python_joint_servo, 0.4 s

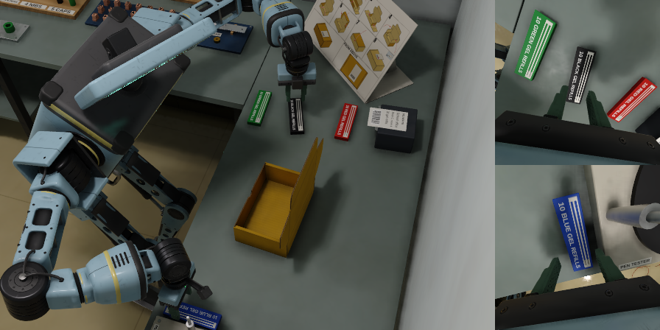R joints 143 70 -118 121 -90 83 -136, 428 -364 851, 0 -7 -100, 9 -99 7, 62. L joints 126 71 -90 115 -86 93 -20, 450 360 897, -1 0 -100, 90 43 -1, 34. Torso joints 344. Base. Camera 890 -834 2229, -28 54 -80, 91 41 -4
right.servo_j([2.492, 1.230, -2.059, 2.113, -1.578, 1.447, -2.372])
right.gripper.move(0.062)
left.servo_j([2.200, 1.232, -1.575, 2.015, -1.510, 1.630, -0.340])
left.gripper.move(0.034)
torso.move(0.344)
base.move(0.000, 0.000, 0.000)

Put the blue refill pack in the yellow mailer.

right.servo_j([2.416, 1.221, -2.079, 2.103, -1.644, 1.375, -2.358])
